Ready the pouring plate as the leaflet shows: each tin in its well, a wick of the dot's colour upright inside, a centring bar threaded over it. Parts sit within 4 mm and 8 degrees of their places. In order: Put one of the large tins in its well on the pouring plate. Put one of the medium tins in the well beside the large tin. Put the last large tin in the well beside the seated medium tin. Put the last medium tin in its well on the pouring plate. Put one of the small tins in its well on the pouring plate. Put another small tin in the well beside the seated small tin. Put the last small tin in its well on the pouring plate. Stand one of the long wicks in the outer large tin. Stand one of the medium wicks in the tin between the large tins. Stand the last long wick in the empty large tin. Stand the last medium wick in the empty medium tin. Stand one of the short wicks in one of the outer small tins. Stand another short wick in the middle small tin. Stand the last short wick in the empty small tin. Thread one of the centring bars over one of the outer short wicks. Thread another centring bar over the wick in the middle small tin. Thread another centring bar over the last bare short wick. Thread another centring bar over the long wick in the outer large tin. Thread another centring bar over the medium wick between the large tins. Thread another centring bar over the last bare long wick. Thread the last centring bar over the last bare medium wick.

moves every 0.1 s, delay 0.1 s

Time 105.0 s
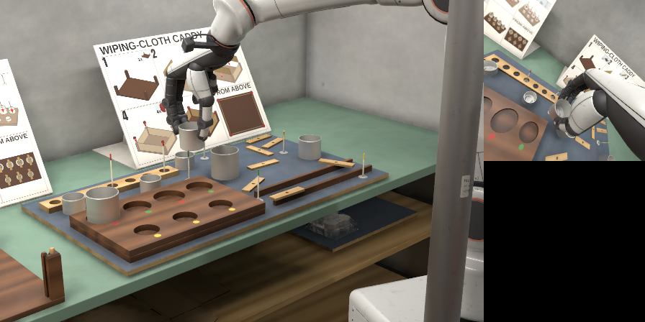C520 R473619628500600501434499575044t521532677i535596678m509597678r485560580l469559572e586540552

R476503453
R475504453
R475505453
R475508453
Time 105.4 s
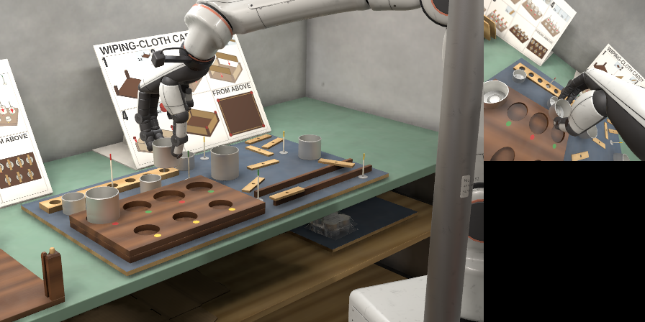C520 R462621607500600501434499575044t521532677i535596678m509597678r485560580l469559572e584540549

R477512457
R481516464
R488518476
R495516488
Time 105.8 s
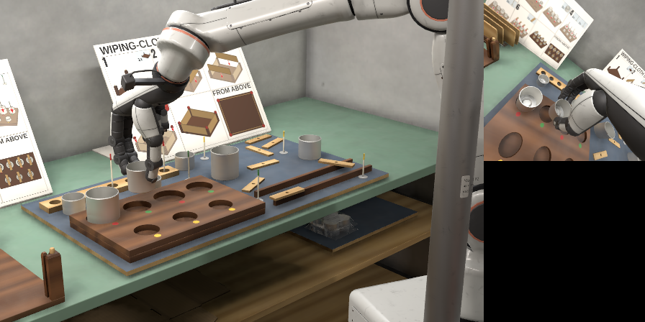C520 R452627590500600501434499575044t521532677i535596678m509597678r485560580l469559572e578541547

R499511496
R500505499
R501501500
hold
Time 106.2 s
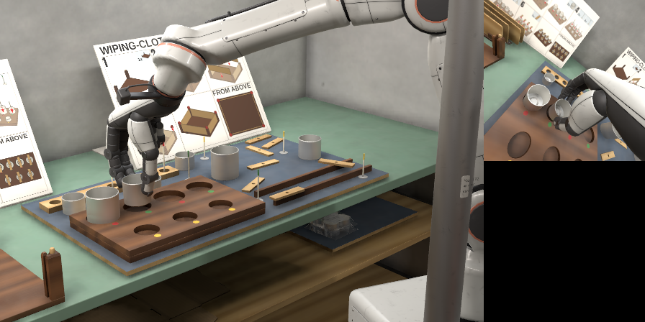C520 R451631588500600500434500575044t521532677i535596678m509597678r485560580l469559572e575542547

hold
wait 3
R501500501
hold
hold
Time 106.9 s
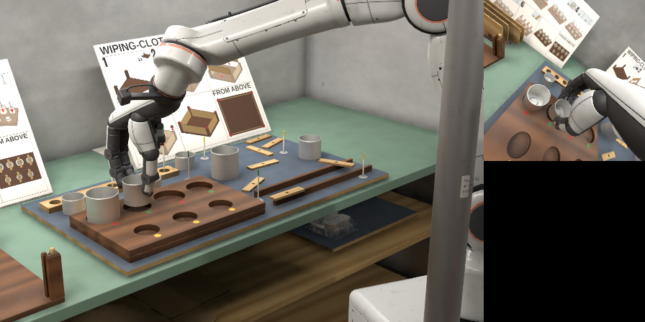C520 R451632588500600500434500575044t521532677i535596678m509597678r485560580l469559572e575542547

hold
R501501500499500502500
R502503501498500503500
R502507501
R502509501500500502500
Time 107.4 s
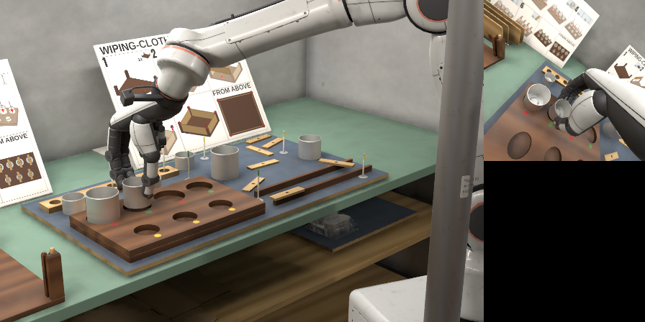C520 R451633588497600498434499575044t521532677i535596678m509597678r485560580l469559572e576542547

R501509500500500501500
R501505500
Rt503512498i498491498m500497499
R501500500
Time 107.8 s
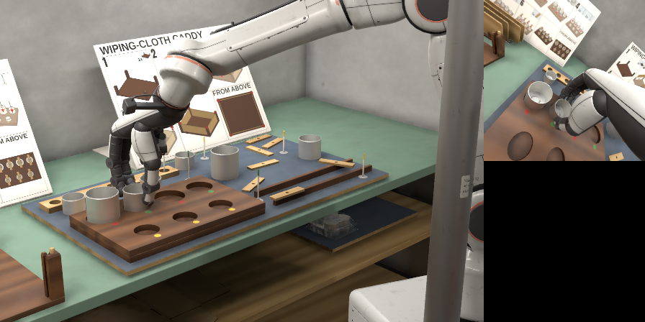C520 R451636588496600498434499575044t521532677i535596678m509597678r485560580l469559572e576542547

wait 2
Rt501509499i499493499m500498500
R501500500t500503500i500498500m500499500
Rt500499500i500501500m500501500
Rt500499500
Rt500498500i500502500m500502500
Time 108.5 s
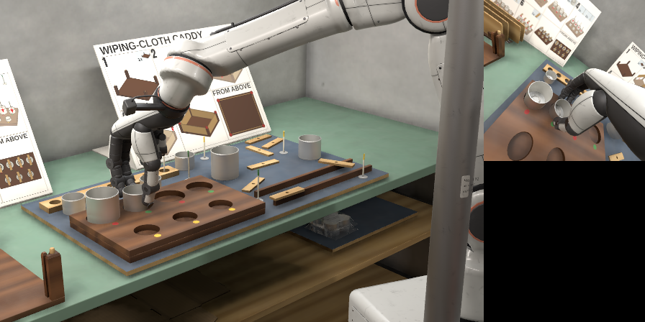C520 R451637588496600498434499575046t522530677i534598679m509598678r485560580l469559572e576542547

Rt500498500i500502500m500503500
Rt500495500i500507500m500506500r500499502l500499502
R501498500t500497500r501496504
R501492500t500499499i499505499r500498508l501497507
R502483501t500501499i499501499r500499506l501499504
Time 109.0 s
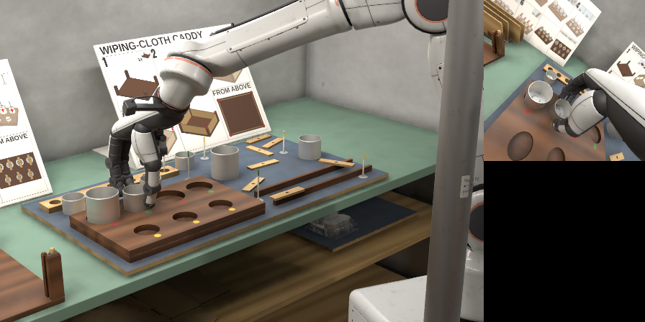C520 R451637588496600498434499575057t522526677i534604679m509604678r486559582l468558574e576542547

R505473505t500496500i500505500m500506500r500500504l501498508
R510469512t500494500i500506500m500507500r500500503l501499506
R518477524r500500503
R526489535500500499500r500500503
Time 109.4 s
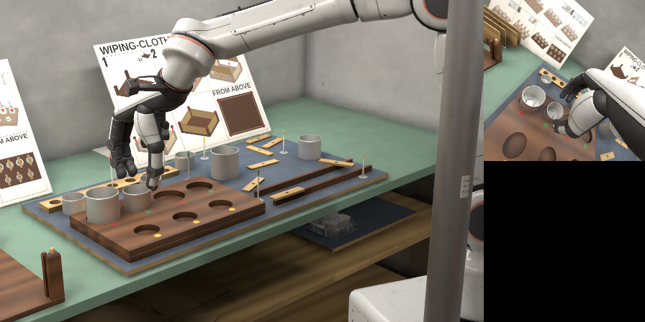C520 R453627591496600498434499575064t521524677i534609678m509609678r486557588l469556582e580541547

R530496540i500501500r500500503l501500501
R531497542501500499500r500500503
R530498541
R530498540
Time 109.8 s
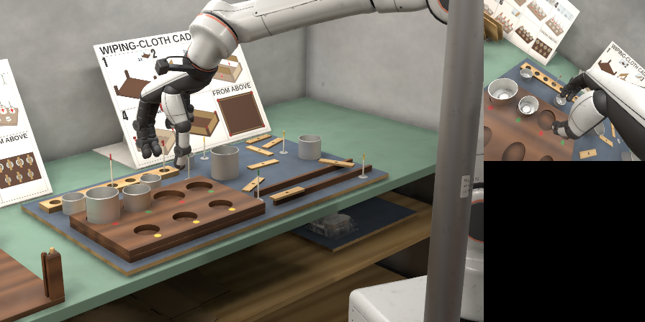C520 R465624608497600499434499575069t522521676i534611678m509611678r486557592l470555584e586539548

R531497541501500499500
R530497540
R531498541501501499500
R530499540501501499500
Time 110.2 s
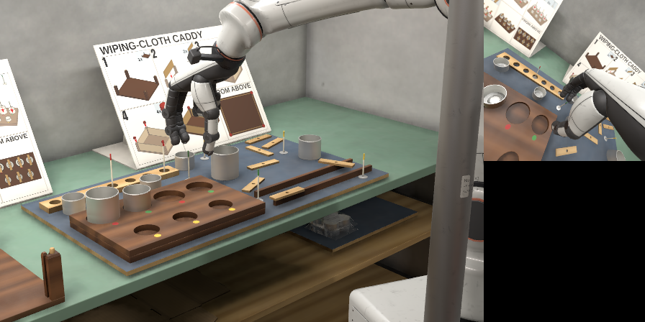C520 R478623625498600499433499575069t522521676i534611678m509611678r486557593l470555584e590539549

R527501536
R524506531501500499500
R516510520
R508512509
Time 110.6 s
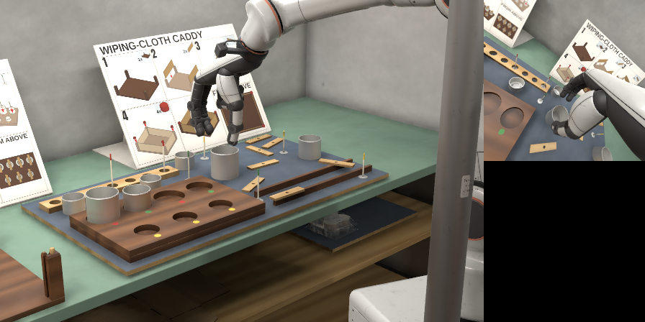C520 R489624641499600499434500575069t522521676i534611678m509611678r486557593l470555584e591539551

R503509501
R501505500
hold
R501500499
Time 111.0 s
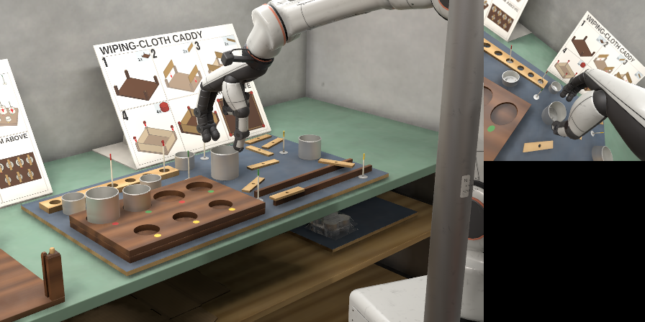C520 R491629643499600500434500575069t522521676i534611678m509611678r486557593l470555584e590539552

R501499499
hold
R501500500
R501506499
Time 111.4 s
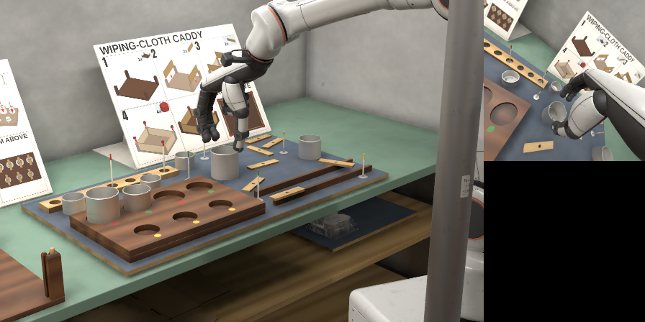C520 R491629643499600500434500575069t522521676i534611678m509611678r486557593l470555584e590539552

R501512499501500499500
R501515499
R501514499500500500500t500503500i500497500m500497500
R501509500t500505500i500495500m500495500
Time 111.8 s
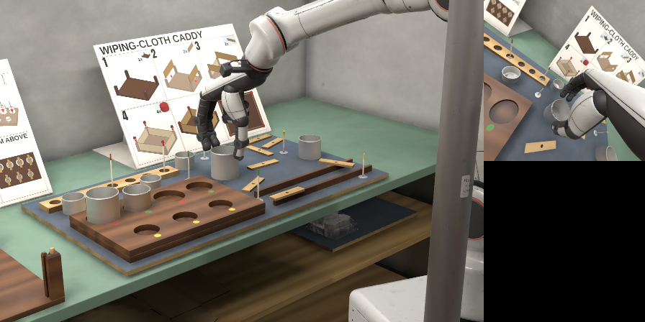C520 R491634643500600501434500575069t522521676i534611678m509611678r486557593l470555584e589540553

R501505500i500495500m500495500
Rt500504500i500495500m500495500
Rt500504500i500495500m500495500
Ri500495500m500495500
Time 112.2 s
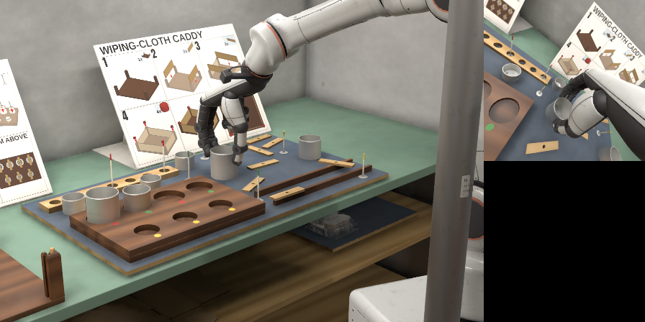C520 R491636643500600500434500575058t522526677i534605678m509605678r486557593l470555584e588540554

Rt499504500i500495500m500495500
Rt500501500i500499500m500499500
Rt500505499i500499499m500499499r500500499l500500499
R502496500t501509499i499497499m500498499r500500496l500500496
